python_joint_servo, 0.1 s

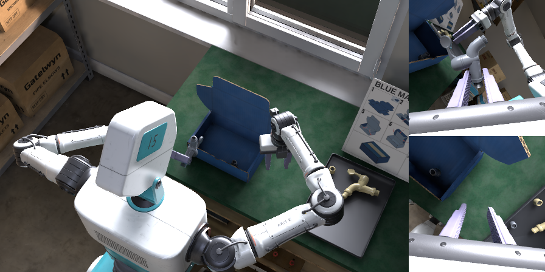R joints 101 40 -103 94 99 -84 19, 493 -203 858, 0 0 -100, 55 -83 0, 50. L joints 10 62 -37 121 148 -41 -33, 341 58 902, 9 -100 -3, -43 -7 90, 28. Torso joints 276. Base. Camera -399 -509 2549, 44 29 -85, 50 -86 -3
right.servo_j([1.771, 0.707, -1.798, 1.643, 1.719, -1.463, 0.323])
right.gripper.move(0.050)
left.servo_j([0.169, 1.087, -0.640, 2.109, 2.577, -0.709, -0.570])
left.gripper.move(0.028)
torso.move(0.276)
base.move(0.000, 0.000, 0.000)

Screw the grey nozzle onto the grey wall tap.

right.servo_j([1.774, 0.784, -1.830, 1.629, 1.709, -1.451, -0.010])
left.servo_j([0.171, 1.088, -0.640, 2.110, 2.577, -0.708, -0.568])
left.gripper.move(0.000)
torso.move(0.275)
